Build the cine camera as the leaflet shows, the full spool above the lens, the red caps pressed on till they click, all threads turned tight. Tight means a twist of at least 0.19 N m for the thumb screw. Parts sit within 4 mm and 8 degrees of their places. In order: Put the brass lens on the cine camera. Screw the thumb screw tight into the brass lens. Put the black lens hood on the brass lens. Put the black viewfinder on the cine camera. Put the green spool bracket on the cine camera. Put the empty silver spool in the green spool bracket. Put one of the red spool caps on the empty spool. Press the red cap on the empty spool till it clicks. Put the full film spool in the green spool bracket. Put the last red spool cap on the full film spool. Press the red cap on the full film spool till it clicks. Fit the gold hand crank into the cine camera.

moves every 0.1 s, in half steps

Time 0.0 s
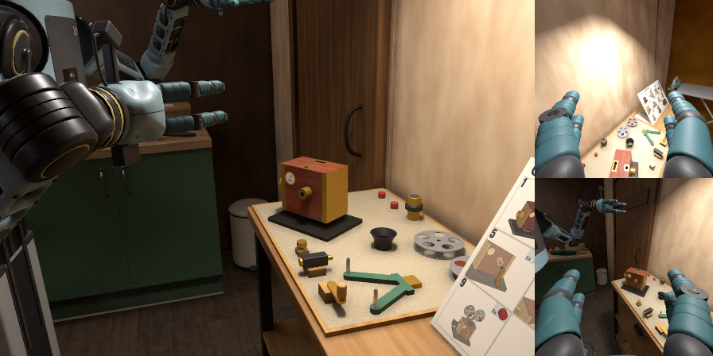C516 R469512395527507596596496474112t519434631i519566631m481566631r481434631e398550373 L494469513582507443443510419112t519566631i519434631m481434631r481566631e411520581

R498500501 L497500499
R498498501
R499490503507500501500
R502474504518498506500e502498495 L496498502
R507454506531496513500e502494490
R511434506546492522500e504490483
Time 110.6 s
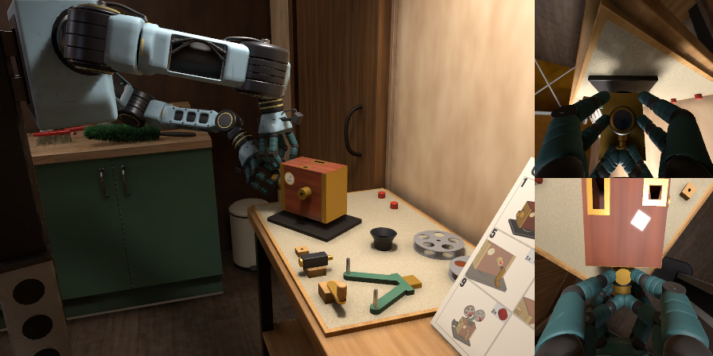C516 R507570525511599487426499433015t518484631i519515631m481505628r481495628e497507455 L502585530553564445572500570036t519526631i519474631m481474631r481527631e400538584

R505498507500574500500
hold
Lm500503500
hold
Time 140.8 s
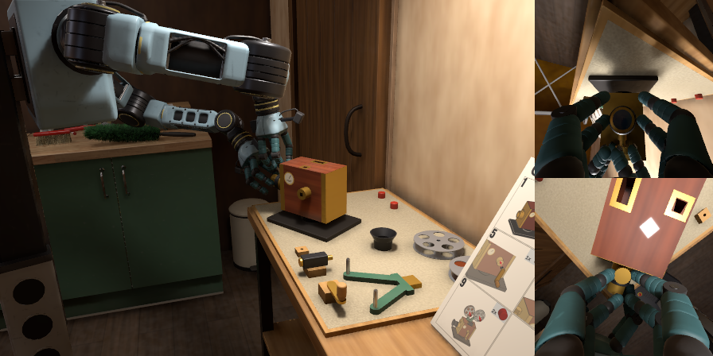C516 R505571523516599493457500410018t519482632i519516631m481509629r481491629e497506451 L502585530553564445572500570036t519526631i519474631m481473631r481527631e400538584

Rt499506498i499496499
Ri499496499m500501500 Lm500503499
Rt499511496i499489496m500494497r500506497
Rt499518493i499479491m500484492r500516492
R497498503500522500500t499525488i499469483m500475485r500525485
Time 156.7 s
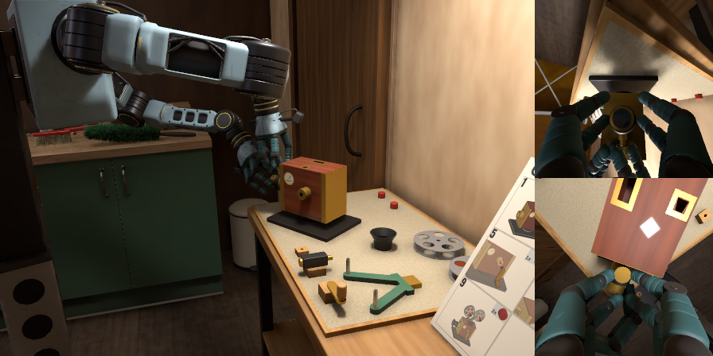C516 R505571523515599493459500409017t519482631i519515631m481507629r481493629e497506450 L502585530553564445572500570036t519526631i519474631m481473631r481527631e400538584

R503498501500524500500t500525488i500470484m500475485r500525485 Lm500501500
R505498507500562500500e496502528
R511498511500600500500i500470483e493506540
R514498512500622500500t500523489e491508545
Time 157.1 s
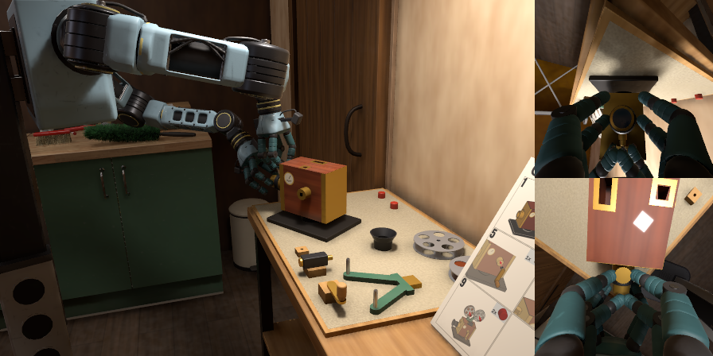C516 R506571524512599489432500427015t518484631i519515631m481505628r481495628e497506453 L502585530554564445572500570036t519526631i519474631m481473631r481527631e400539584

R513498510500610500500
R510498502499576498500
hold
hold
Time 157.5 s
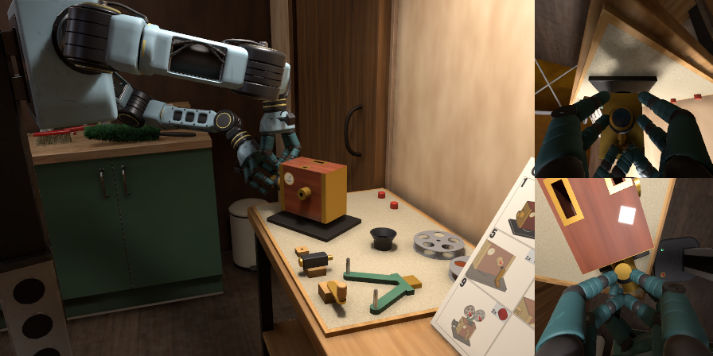C516 R507571527507599485409500458013t517486630i519514631m481505628r481495628e496508458 L502585531554564445572500570036t519526631i519474631m481474631r481527631e400538584

hold
hold
Rt502519491i499473486m500482489r500518489
R501498487500496500500t502514494i499480491m500488494r500512494
R495498483500462500500t502511496i498485494m500493496r500507496
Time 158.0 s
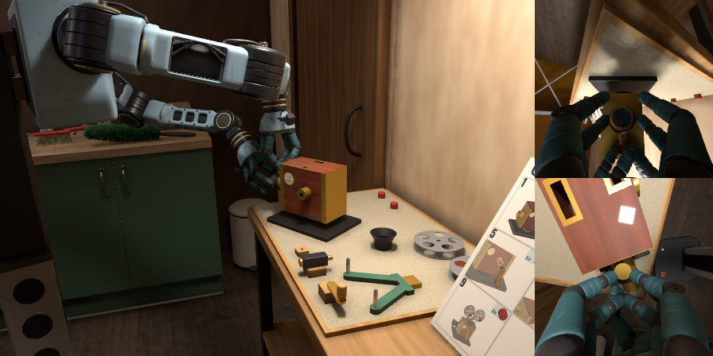C516 R507571527507599485409500457013t517485630i519514631m481505628r481495628e496508458 L502585530554564445572500570036t519526631i519474631m481474631r481527631e400538584

R489498479500424500500t502509497i498488496m500496498r500504498
R487498475499392498500t502507498i498491497m500498499r500502499
R488500472499382498500t501507498i498493498m500499500r500501500
R492500477499410498500t500506498i498494498m500501500r500499500
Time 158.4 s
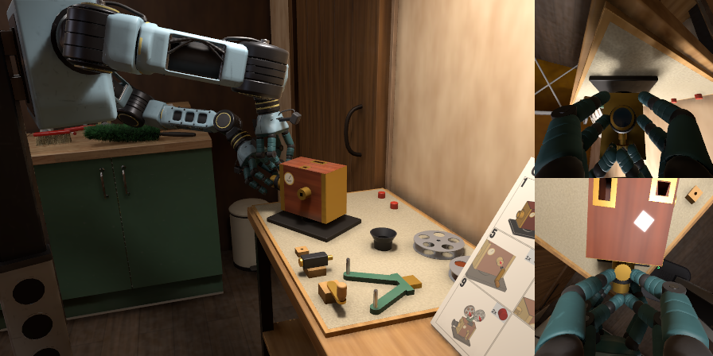C516 R505571524514599491445500416017t519483632i519515631m481507629r481493629e497507453 L501585530554564445572500570036t519526631i519474631m481474631r481527631e400538584

Ri498495498r500498500
Rt500507498i498495499m500502501r500498501
Rt500507498i498496499r500498501
Ri498496499m500502501
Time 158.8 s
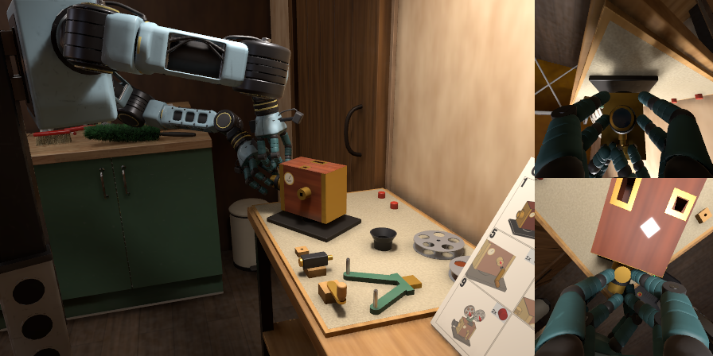C516 R505571523516599493458500409017t519482632i519515631m481508629r481491629e497506450 L502585530553564445572500570036t519526631i519474631m481474631r481527631e400538584

Ri498496499
Rt500506498i498496498r500499500
R499500498500504500500i498497499m500501500
R502500499498512501500i498497499
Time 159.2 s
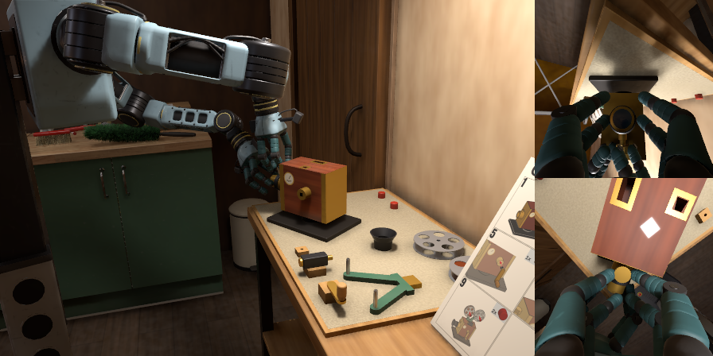C516 R505571523516599493458500409018t519482632i519516631m481510630r481490629e497506450 L502585530553564445572500570036t519526631i519474631m481474631r481527631e400538584

R502500499498518501500i499497499
R503500501500522500500i499496499
R502500499500520500500i499496499
R502498499500514500500i499496499
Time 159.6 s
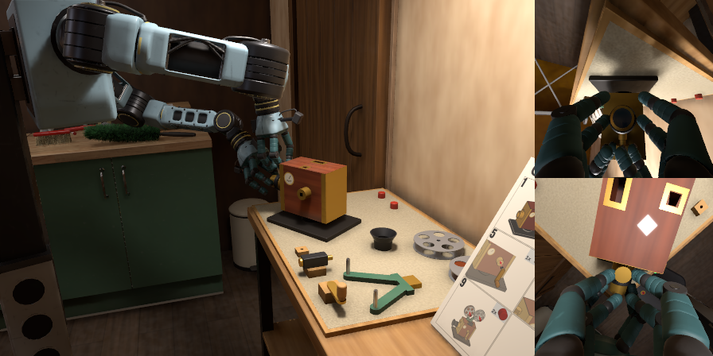C516 R505571523515599491449500414018t519483631i519516631m481510630r481490629e497506452 L502585530554564445572500570036t519526631i519474631m481474631r481527631e400538584

Ri499496499
hold
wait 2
R500500496t500512496i499486495m500491496r500509496
R500500496502504499500t500521491i499472486m500478488r500522488
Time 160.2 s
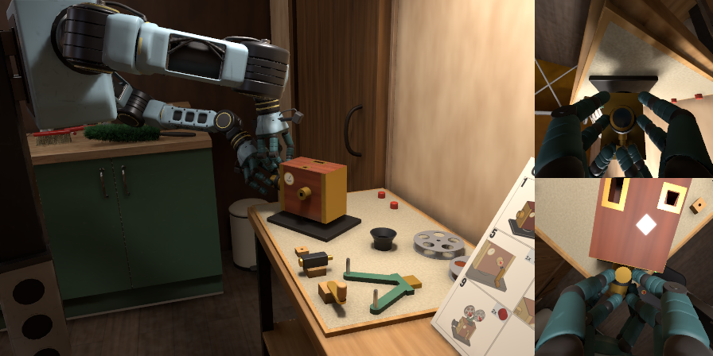C516 R505571524514599491448500415017t519483631i519516631m481509629r481491629e497507452 L502585530554564445572500570036t519526631i519474631m481474631r481527631e400538584

Rt500530484i499460474m500467477r500533477
Rt500531483i499460472m500469477r500531477
R500498496500502500500t500530483i499460472
Ri499460472
Ri499460472
Ri499460472
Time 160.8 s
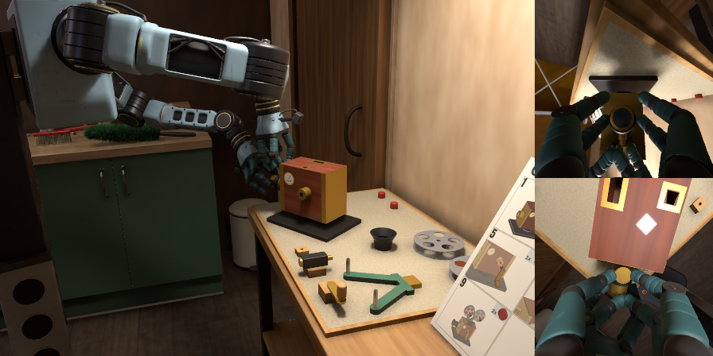C516 R505571524514599491447500415014t518484631i519515631m481505628r481495628e497507452 L502585530554564445572500570036t519526631i519474631m481474631r481527631e400538584

hold
hold
R501498497500512500500
R502498499500520500500
R503498501500530500500
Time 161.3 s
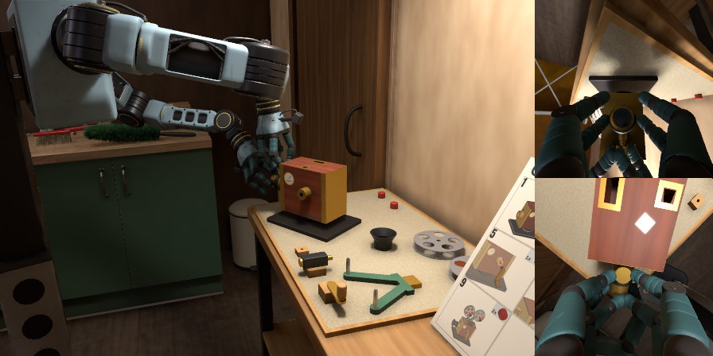C516 R506571524513599490442500418014t518484631i519515631m481505628r481495628e497507453 L502585530554564445572500570036t519526631i519474631m481474631r481527631e400538584

R503498501500530500500
R502498499499524498500
hold
hold
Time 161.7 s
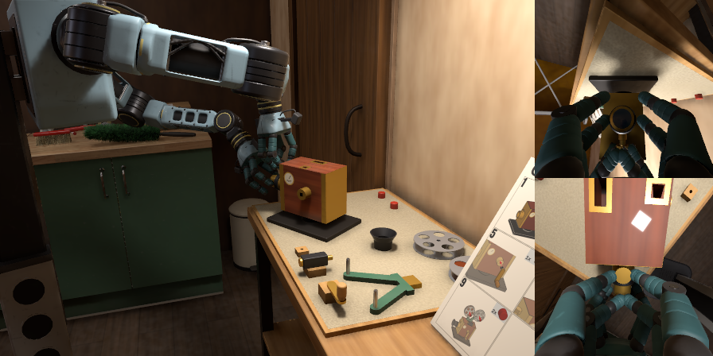C516 R506571524513599488434500425015t517484630i519515631m481505628r481495628e497507454 L502585530553564445572500570036t519526631i519474631m481474631r481527631e400538584

hold
hold
R498498496502504499500t501516493i499477489m500484490r500516490 Lt500511500i500489500m500489500r500510500
Rt501500500i500501500m500499500r500499500 Lm500487499
Rt500498500i500502500m500502500r500498500 Li500490500m500487499
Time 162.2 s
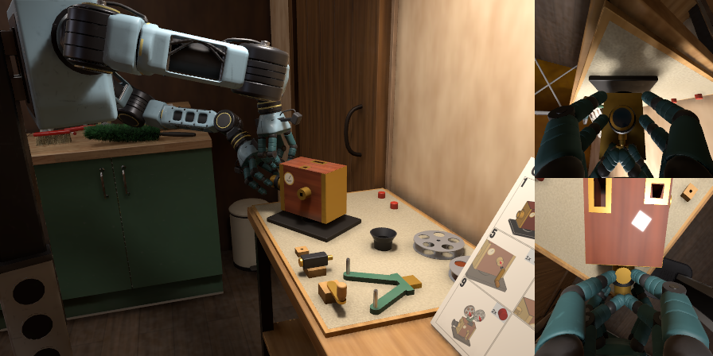C516 R506571524513599489434500425016t517484631i519516631m481505628r481494628e497507454 L502585530554564445572500570049t519534631i519468631m481467631r481532631e400538584

Rt500496500i500504500m500504500r500496500 Lm500495500
Rt500491500i500509500m500513501r500488501
R499500498t501490500i500509500m500515502r500486502
Rt501493500i500506500m500514503r500486503 Lm500501500r500501500
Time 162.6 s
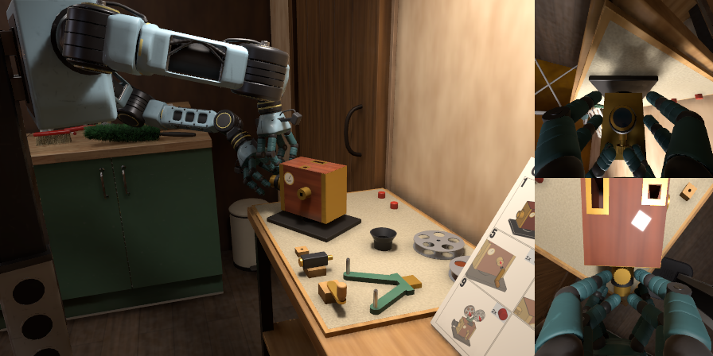C516 R506571524513599489433500426032t517475631i519523632m481515629r481485629e497507454 L502585530554564445572500570057t519537631i519463631m481462631r481536631e400538584

Rt501499500m500509502r500491502
Rt501502500m500505501r500494501
Rm500503500
Rm500502500
hold
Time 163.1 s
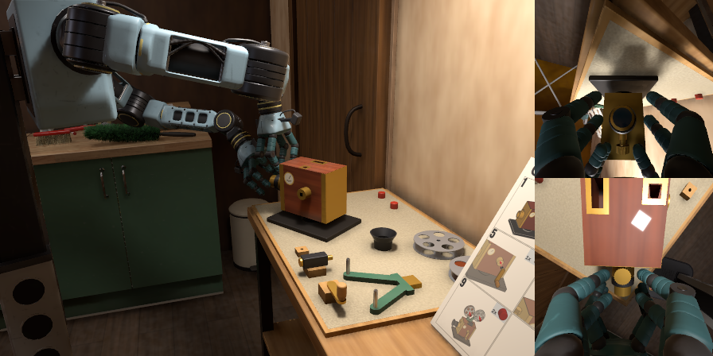C516 R506571524513599489432500426035t519475631i519525632m481525631r481475631e497507454 L502585530554564445572500570058t519537631i519463631m481463631r481537631e400538584

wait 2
R499496498 L496498502
R499488498 L492498506
R499476498 L484498513
R497464499e505478502 L474500522
R497450499500502500500 L467500529
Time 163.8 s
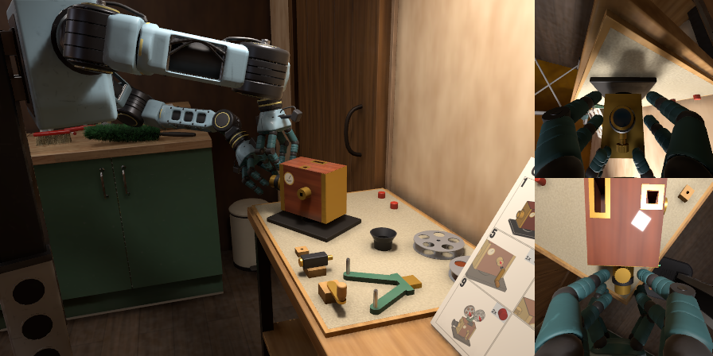C516 R506569524513599489432500426035t519475631i519525632m481525631r481475631e497506454 L501585531554564445572500570058t519537631i519463631m481463631r481537631e398538585

R498440501500506500500 L464500533
R498438501500508500500 L466498532
R498440501500508500500 L474498526
R499448498498506501500 L481500517
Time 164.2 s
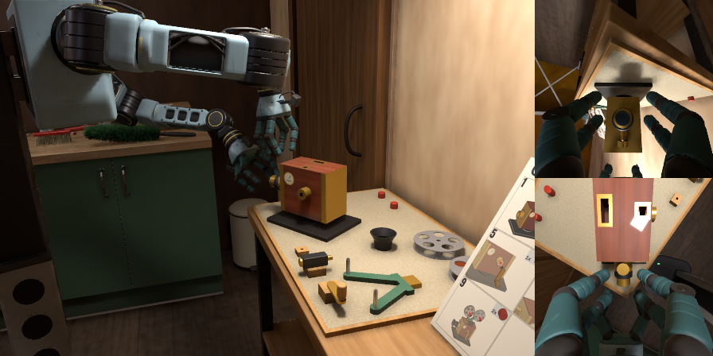C516 R506559524512599489430501429035t519475631i519525632m481525631r481475631e498502453 L495585537554564445571500570058t519537631i519463631m481463631r481537631e393538589

R499458498498504501500
R499472498 L494500502
R497484499500502500500
R497494499
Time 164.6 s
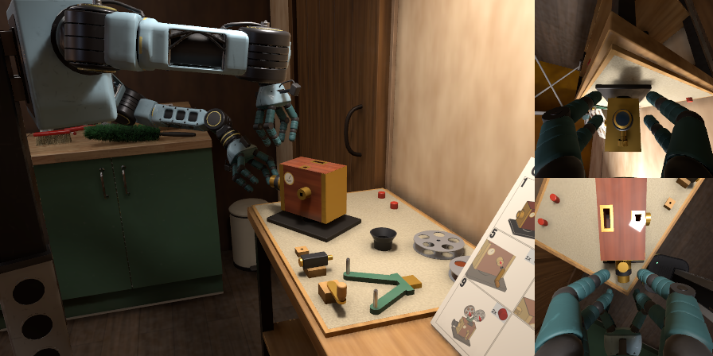C516 R506553524512599488429500430035t519475631i519525632m481525631r481475631e498500454 L494585538554564445572500570058t519537631i519463631m481463631r481537631e391538590

hold
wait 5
L498498496
hold
hold
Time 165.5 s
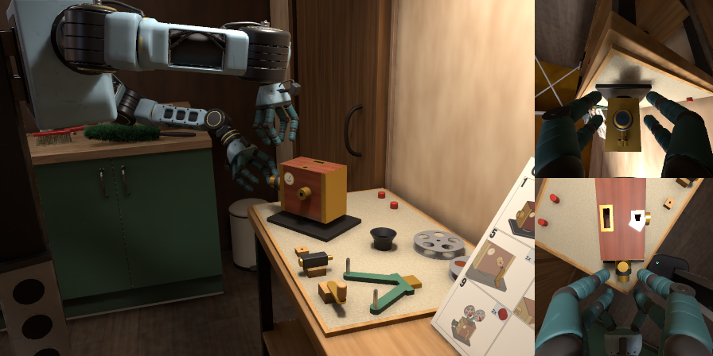C516 R506553524512599488428500430035t519475631i519525632m481525631r481475631e498500454 L494585538554564445572500570058t519537631i519463631m481463631r481537631e392538589

hold
hold
R506496493502514499500t500488500i500512499m500513500r500488500 L497494503492490506500
R513492486504530498500t500485500i500515499m500515500r500485500 L498490510485478515500e497494508
R522488475506552498500t500487500m500514500 L494482518474462526500
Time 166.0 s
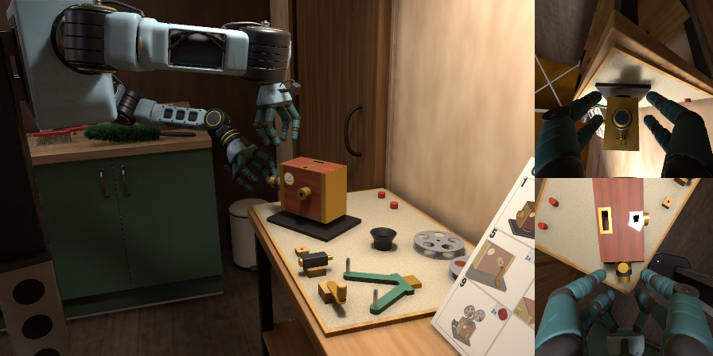C516 R507553523511599488424501434050t519466631i519532631m481532631r481468631e498500453 L494584538554564445569504573058t519537631i519463631m481463631r481537631e391538590

R530486468506568498500i500508500 L494476522465452534500
R536484461506582498500 L492472527459444541500
R539482458507588497500 L492470532455438543500
R540482457507590497500 L491470534454436545500
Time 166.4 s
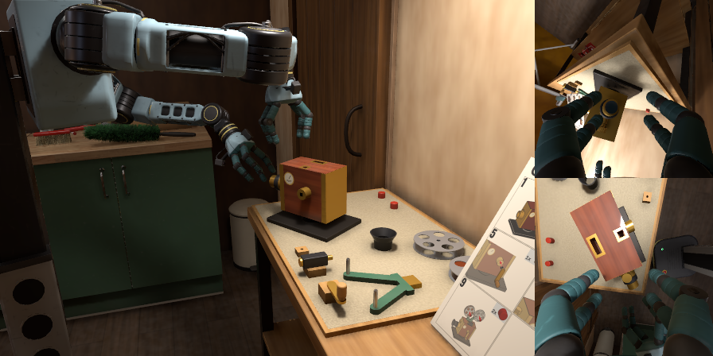C516 R512551518507599487405503470064t519460631i519540631m481540631r481461631e499500449 L493580542556564448542532585058t519537631i519463631m481463631r481537631e389537592

R540482457507590497500 L490470537453434544500
R540482457507590497500e501494467 L490470539453434544500
R540482457507590497500e500492465 L489472540453434544500
R540482455507590495500 L488472544454432541500
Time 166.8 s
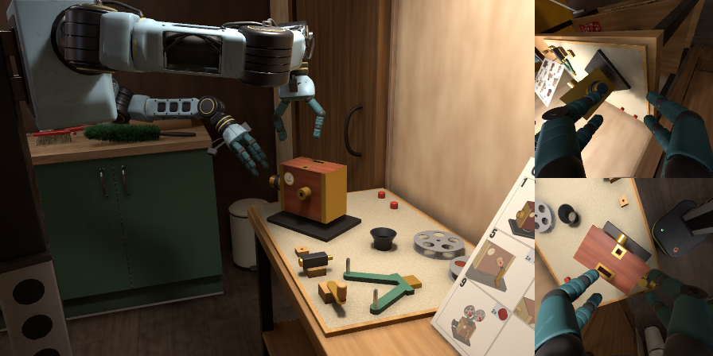C516 R519548511503599489402505520064t519460631i519540631m481540631r481461631e499499443 L492576549559565452499559581058t519537631i519463631m481463631r481537631e385537593

R540482455507590495500 L486474545454432541500
R538482456507590497500 L485474547455430538500
R539482458507590497500 L483474548455430537500
R540484457507590497500 L482474549454430535500
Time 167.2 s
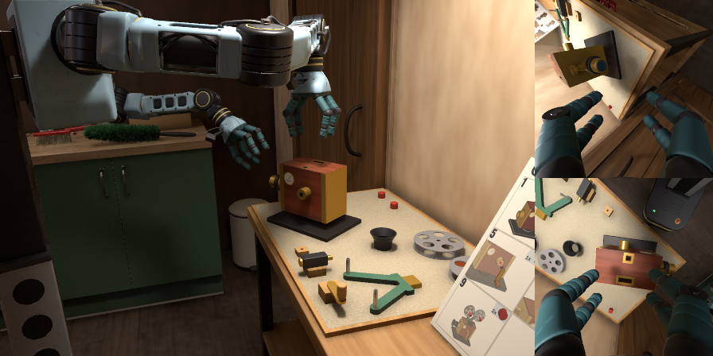C516 R525546505501600492420505560064t519460631i519540631m481540631r481461631e499499437 L490572555561567458463571560058t519537631i519463631m481463631r481537631e381537595

R540484457507590497500 L481476552454428535500
R539492458507590497500 L481476552455428532500
R535500459507590497500 L480476554455426532500
R534514462510590498500e494504470 L478476555456426529500
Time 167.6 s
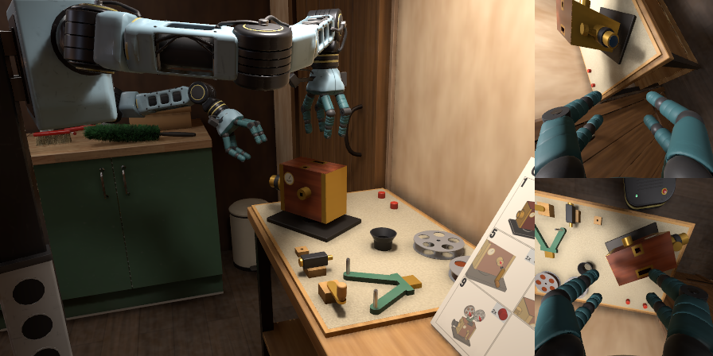C516 R532544498499600497464503593064t519460631i519540631m481540631r481461631e498499432 L487568565564569466431571514058t519537631i519463631m481463631r481537631e376537595

R532526463513590501500e492508466 L476476556455426528500
R533534464518586507500e488512462 L474476557456424525500
R532538463525584513500 L472476557456424523500
R532540463531582517500 L472476557455422521500
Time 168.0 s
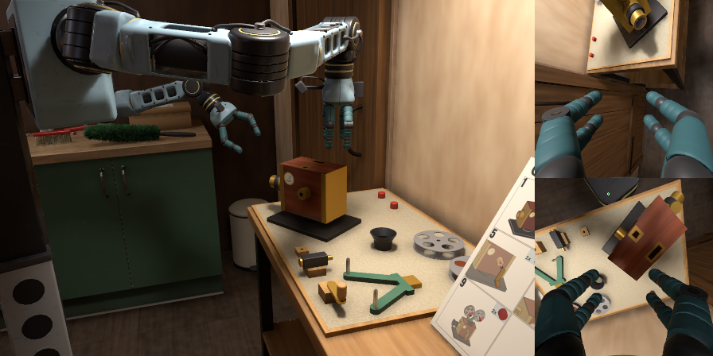C516 R538549493496600507512494599064t519460631i519540631m481540631r481461631e496501426 L483564574565572476425557467058t519537631i519463631m481463631r481537631e372537596

R531540461536582518500 L470474556456422519500
R531540461536582518500 L468476557455422517500
R529540462536582518500 L468474557457420516500
R529542462536580518500 L466474558458420513500
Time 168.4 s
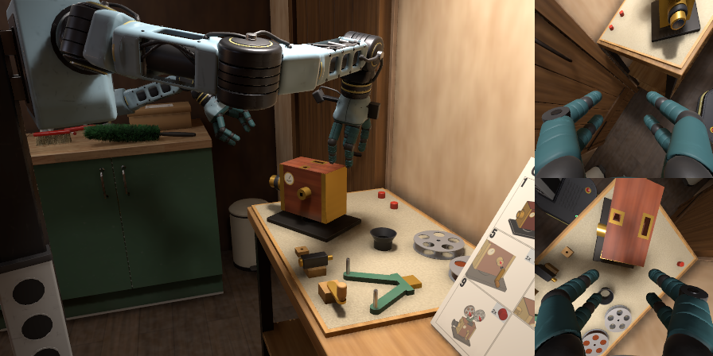C516 R543555487494596528556480580064t519460631i519540631m481540631r481461631e492505417 L479561584566574486443537426058t519537631i519463631m481463631r481537631e367537595

R530542463537580517500 L464474559459420511500
R530542463537580517500 L461476558457420507500
R530542463537580517500 L461476556458420505500
R527542462536580519500 L465476550464426502500
